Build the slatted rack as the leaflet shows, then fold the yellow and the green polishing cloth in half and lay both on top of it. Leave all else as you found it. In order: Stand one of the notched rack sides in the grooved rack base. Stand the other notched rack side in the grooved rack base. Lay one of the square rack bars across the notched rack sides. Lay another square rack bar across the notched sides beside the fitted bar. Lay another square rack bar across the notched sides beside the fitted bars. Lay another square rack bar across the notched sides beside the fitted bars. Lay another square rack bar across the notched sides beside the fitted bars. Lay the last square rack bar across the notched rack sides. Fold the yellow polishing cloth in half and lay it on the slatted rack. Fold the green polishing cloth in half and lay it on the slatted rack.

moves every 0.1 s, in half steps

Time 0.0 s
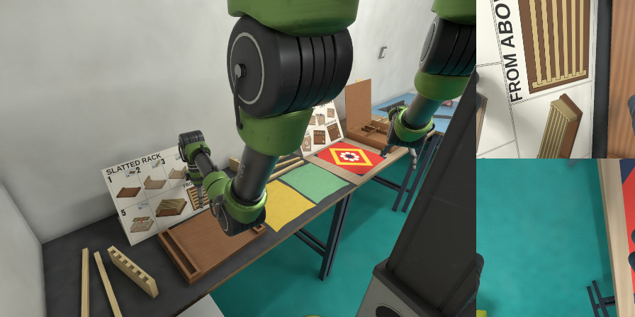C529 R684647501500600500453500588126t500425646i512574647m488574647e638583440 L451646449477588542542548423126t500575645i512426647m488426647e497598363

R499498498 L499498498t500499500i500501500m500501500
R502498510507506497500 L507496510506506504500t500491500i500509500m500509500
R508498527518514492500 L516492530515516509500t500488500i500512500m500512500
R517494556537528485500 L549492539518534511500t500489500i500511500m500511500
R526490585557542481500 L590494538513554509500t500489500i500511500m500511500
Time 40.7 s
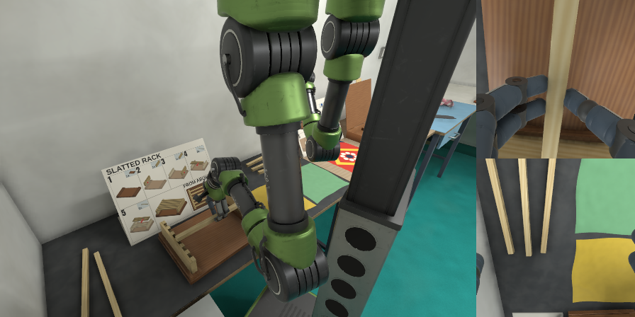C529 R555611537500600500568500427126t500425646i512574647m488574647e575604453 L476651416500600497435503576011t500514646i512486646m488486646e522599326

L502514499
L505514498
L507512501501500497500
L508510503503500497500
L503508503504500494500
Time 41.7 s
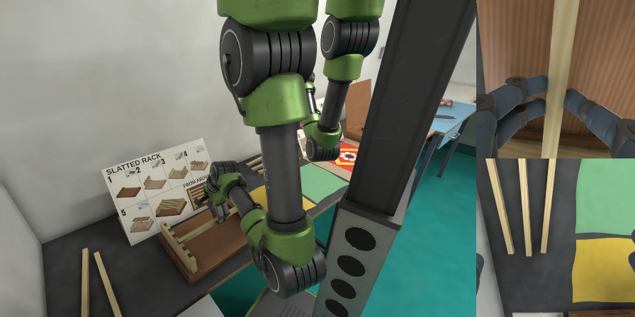C529 R555611537500600500568500427126t500425646i512574647m488574647e575604453 L477655417503600496435506576011t500514646i512486646m488486646e522599327

hold
hold
Lt500494498i500506498m500505498
Lt500499500i500501500m500501500
Lt500501500i500499500m500499500
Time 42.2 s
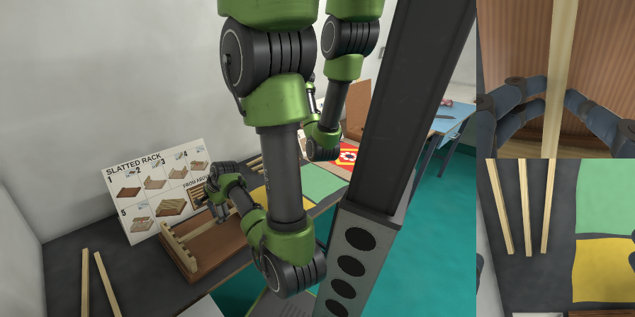C529 R555611537500600500568500427126t500425646i512574647m488574647e575604453 L477655417503600496435506576013t500515646i512485647m488485646e522599327

Lt500503500i500498500m500498500
Lt500504500i500497500m500497500
Li500497500m500497500
Lt500503500
L502498499m500499500
L501486497
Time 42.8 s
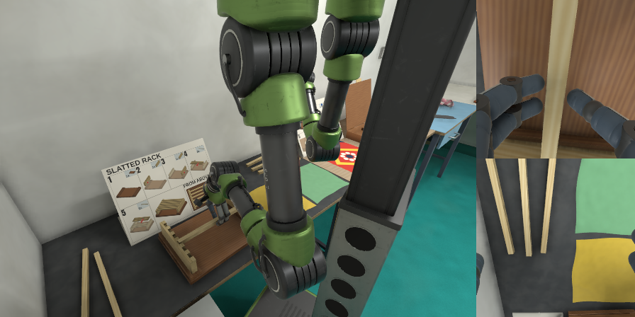C529 R555611537500600500568500427126t500425646i512574647m488574647e575604453 L476656417503600495435506576020t500519646i512482647m488481646e522599327

L499460498
L485434491502494499500
L458414480502484499500
L427418465502470499500t500505500i500495500m500495500
L394440451501460502500
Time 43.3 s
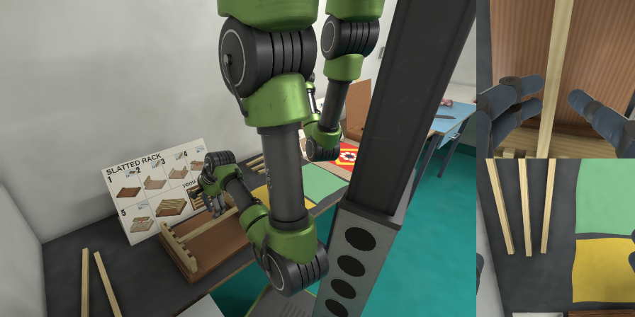C529 R555611537500600500568500427126t500425646i512574647m488574647e575604453 L473646415504600497432505573022t500520646i512481647m488481646e524599330

L374466441501450502500
L361486436499446503500
L356496434499444503500m500499500
L353500433499444503500
L352500431500444504500
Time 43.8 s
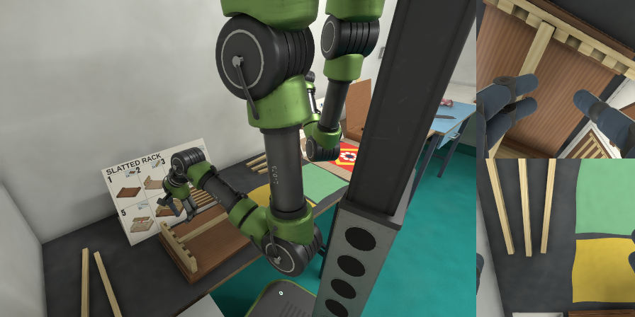C529 R555611537500600500568500427126t500425646i512574647m488574647e575604453 L446640404505600499410505544031t500525646i512476647m488476646e525602343

L352500431500444504500
L352500431500444504500
L353500433499444503500
L353500433499444503500
L353500433499444503500
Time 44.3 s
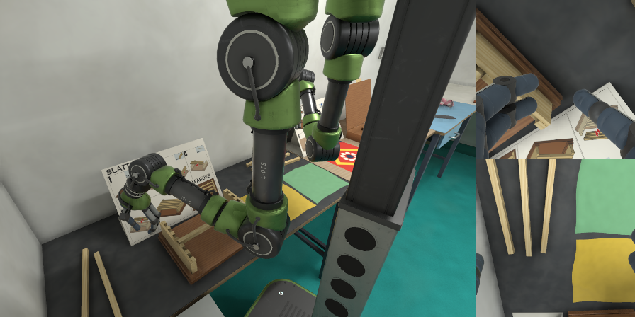C529 R555611537500600500568500427126t500425646i512574647m488574647e575604453 L418641391504600501400503508031t500525646i512476647m488476646e510604355

L353500433497444503500
L353500433498444505500
L354502435498444505500
L356508436498444505500
L367530440497448503500
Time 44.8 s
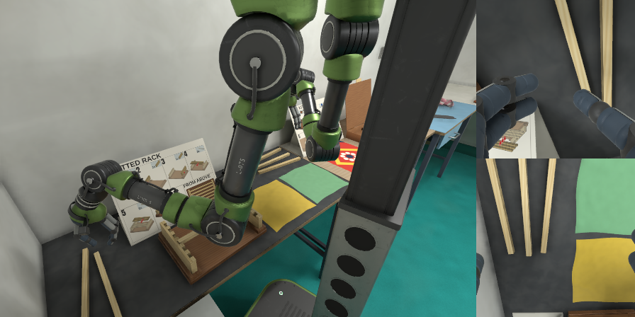C529 R555611537500600500568500427126t500425646i512574647m488574647e575604453 L389641378502600501404502471031t500525646i512476647m488476646e487602361

L387566450499456503500
L417602463499468503500
L452628478499480503500
L480632489
L497616497
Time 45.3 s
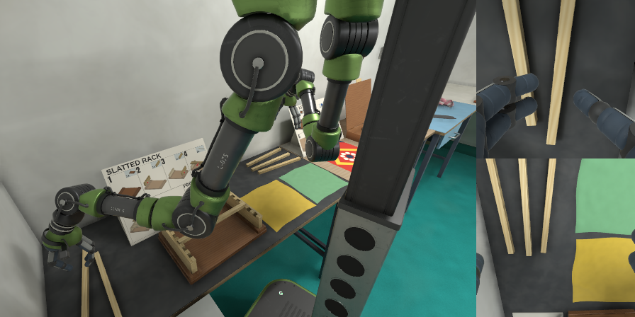C529 R555611537500600500568500427126t500425646i512574647m488574647e575604453 L373656371501600500413501451031t500525646i512476647m488476646e473597363

L503586501
hold
hold
hold
L502502499
